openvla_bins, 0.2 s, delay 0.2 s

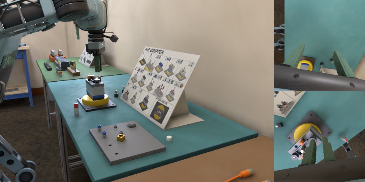R -169 -97 1044, 2 96 28, -10 28 -95, 17. L -303 -316 1382, 1 96 27, 90 -13 41, 68. Base. Camera 381, -1 -96 -28

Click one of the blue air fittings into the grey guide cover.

133 146 96 129 131 130 38 128 128 128 128 128 128 157 128 128 128
